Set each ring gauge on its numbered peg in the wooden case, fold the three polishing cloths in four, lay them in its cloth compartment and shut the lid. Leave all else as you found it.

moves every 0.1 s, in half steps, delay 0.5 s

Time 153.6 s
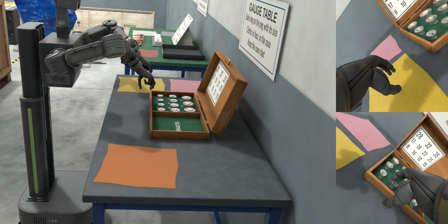C523 R480653701500600500600500509041t512513605i520566606m506566606r492534555l482533550e446583628 L475653756500600500400500491035t513485605i520437605m505437605r491466556l482467550e413599820

B496536499
B497524499
B498511500
hold
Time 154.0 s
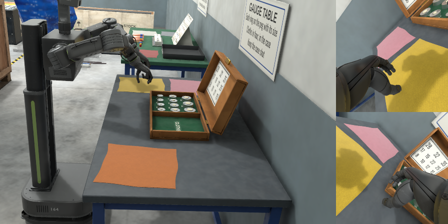C523 R476653725500600500600500508041t512513605i520566606m506566606r492534555l482533550e441583652 L471653781500600500400500492035t513485605i520437605m505437605r491466556l482467550e410599844

hold
hold
hold
R497506502t500499500m500501500 L497506502t500501500i500498500m500498500
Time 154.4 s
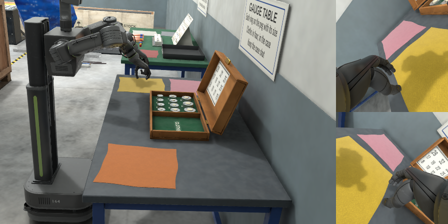C523 R473653742500600500600500508041t512513605i520566606m506566606r492534555l482533550e438583667 L468653797500600500400500492035t513485605i520437605m505437605r491466556l482467550e408599860

R497514500 L497514500t500503500i500496500m500497500
R496530495 L497528500
R498542497 L497542502
R498552497500498500500 L495552504
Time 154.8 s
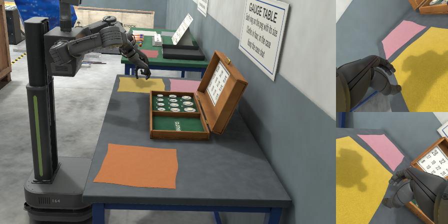C523 R473653741500600500600500508041t512513605i520566606m506566606r492534555l482533550e438583668 L468653796500600500400500492035t513485605i520437605m505437605r491466556l482467550e408599861

R497554500 L495556504t500501500
R496556498 L495556504500498500500
R495554497 L495552504
R498542497 L495542504
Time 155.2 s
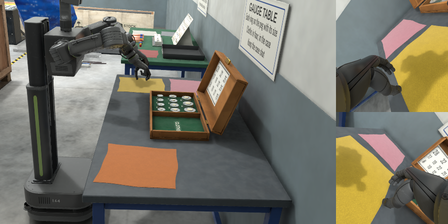C523 R473655741500600500600500508042t512512605i520566606m506567606r492534555l482533550e439584669 L468655797500600500400500492040t512487605i520434605m505434605r491466556l482467550e408600861

R498528497 L497528502
R498514497 L497514500
L497506500
hold
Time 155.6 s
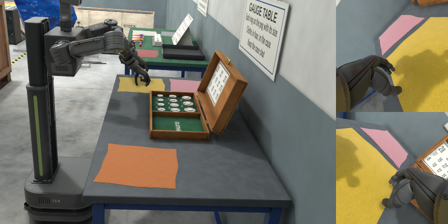C523 R473665741500600500600500509042t512512605i520566606m506567606r492534555l482533550e441590670 L468665798500600500400500491042t512488605i520433605m505434605r491466556l482467550e408605861

hold
hold
R497500500
R497502500 L499502498
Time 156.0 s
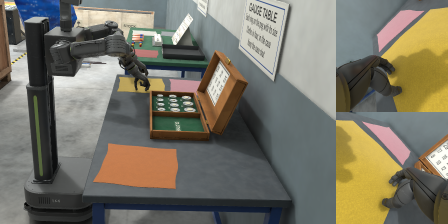C523 R473671741500600500600500509042t512512605i520566606m506567606r492534555l482533550e443594670 L468671798500600500400500491042t512488605i520433605m505434605r491466556l482467550e409608861

R499504498 L499504498
R499506498 L499504498
R499506498 L499506498m500499500
Ri500501500
Lm501499501
R499504498 L497504500
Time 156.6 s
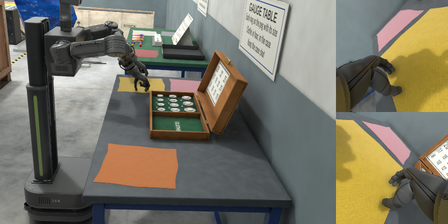C523 R473671741500600500600500509042t512512605i520566606m506567606r492534555l482533550e443594671 L468672798500600500400500491042t512488605i520433605m505434605r491466556l482467550e409608861

Lt501500500
Rt501500500m499500500
Lm500499501
hold
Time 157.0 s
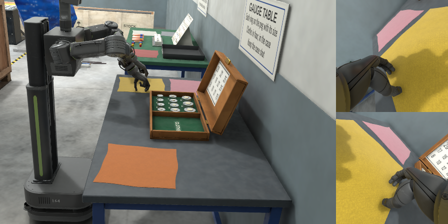C523 R473672741500600500600500509042t512512605i520566606m506567605r492534555l482533550e443594671 L468672798500600500400500491042t512488605i520433605m505434605r491466556l482467550e409608861

Lm500498501
Ri500501500
R499504498500500500500
Ri500502500 L499504498
Rm500500501
Rt501505500i500495500m500495500 Lt500495500i500505500m500505500
hold
Rt500505500 Li500505500m500505500
Rt500505500i500495500m500495500 Lt500495500i500505500m500505500
Ri500495500 Li500505500m500505500
Rt500505500i500495500m500495500 L499506498t500495500i500505500m500505500
Rt500505500i500495500m500495500 Lt500495500i500505500m500505500
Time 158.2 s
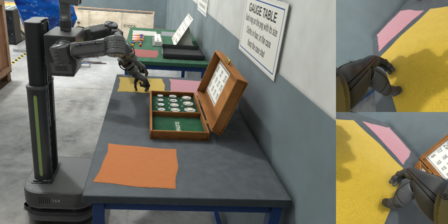C523 R473672741500600500600500509039t512513605i520565605m505565605r492534555l482533550e443594671 L468672798500600500400500491039t513487605i520435605m505435605r491466556l482467550e409608861

Rt500505500i500495500m500495500 L499504498t500495500i500505500m500505500
Rt500506500i500494500m500495500 Lt501494500i500505500m500505500
Rt500506500i500494500m500495500 Lt501494500i500506500m500505500
Rt500507500i500494500m500495500 Lt501493500i500506500m500505500
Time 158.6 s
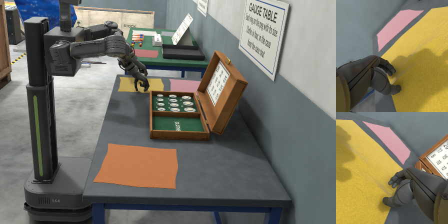C523 R473672741500600500600500509032t512516605i520560605m505560605r492534555l482533550e443594671 L467672798500600500400500491031t512484605i520440605m505441605r491466556l482467550e409608861

Rt500507500i500494500m500495500 Lt501493500i500506500m500505500
Rt500507500i500494500m500495500 Lt500493499i500506499m500505500
R499504498t500508499i500493499m500495500 Lt500492499i500506499m500505500
Rt501508499i500493499m500495500 Li500506500m500505500
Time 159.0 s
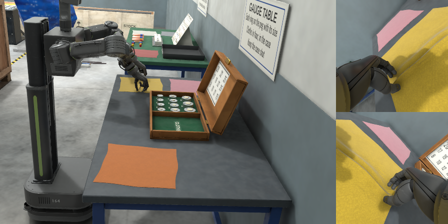C523 R473672741500600500600500509023t512519605i520555606m505555605r492534555l482533550e443594671 L467672798500600500400500491022t512481605i520446606m505447605r491466556l482467550e409608861

Rt500503499i500494499m500494500 Lt500494500m500505500
Ri500495499m500494499 Lt500499500i500505499m500505500
Rm500496499 Li499505498m500506499
R499504498t501514496i498496498m500495497r500500499 Lt500491498m499503499
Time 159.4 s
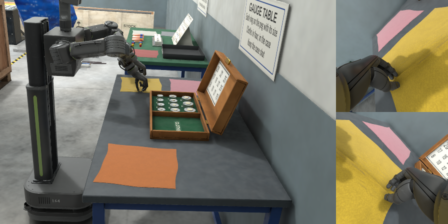C523 R473671741500600500600500509012t512524605i520548606m505549605r492534555l482533550e443594671 L467672798500600500400500491010t513475605i520453606m505452605r491466556l482467550e409608861

Rt502525491i496492496m499491494r500500498l500500498 Lt502479493i497507497m499507495r500500498l501499498
Rt504533485i495488494m498487492l501500498 L497504500t503469487i495512495m498511493
Rr500500498 Lt504469485i495513494m498512492r500500497
R500504497r500500498l501501498 Li495513493l500500498
